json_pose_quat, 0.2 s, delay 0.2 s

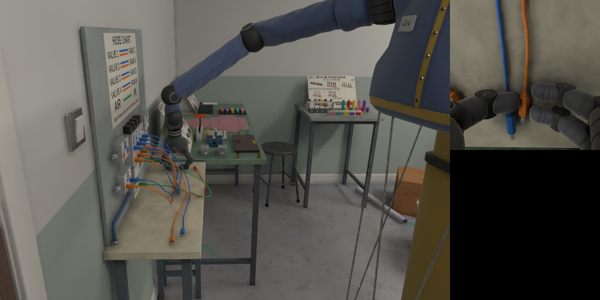R 730 -743 4, -4 -16 -99, 97 -26 0, 13, tips 0 -19 158, 15 17 159, -15 17 160. Base. Camera 870 773 606, -22 -92 -32, -97 23 1
{"arm": {"position": [0.730, -0.743, 0.004], "rotation": [0.052, 0.790, 0.607, -0.068], "gripper": 0.013, "thumb": [0.000, -0.019, 0.158], "index": [0.015, 0.017, 0.159], "middle": [-0.015, 0.017, 0.160]}, "base": [0.000, 0.000, 0.000]}

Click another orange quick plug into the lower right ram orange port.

{"arm": {"position": [0.729, -0.742, -0.001], "rotation": [0.053, 0.790, 0.607, -0.068], "gripper": 0.007, "thumb": [0.000, -0.019, 0.159], "index": [0.015, 0.011, 0.160], "middle": [-0.015, 0.008, 0.160]}}
